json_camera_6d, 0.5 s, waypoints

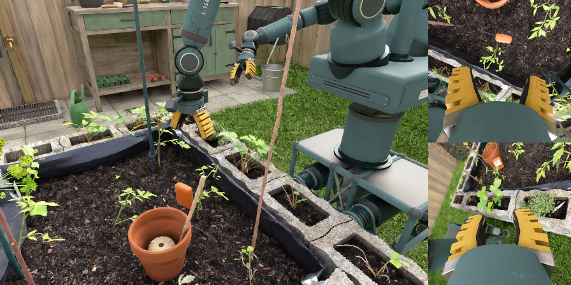R 110 -261 1153, -23 88 -41, -75 11 65, 45. L -61 -33 797, 1 87 49, -80 -29 53, 75. Camera 672, 0 -88 -48
{"right": {"position": [0.110, -0.261, 1.153], "rotation": [-0.621, -0.459, -0.635, -0.749, 0.108, 0.654], "gripper": 0.045}, "left": {"position": [-0.061, -0.033, 0.797], "rotation": [-0.601, 0.392, -0.697, -0.799, -0.288, 0.527], "gripper": 0.075}}

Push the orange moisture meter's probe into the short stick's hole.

{"done": true}
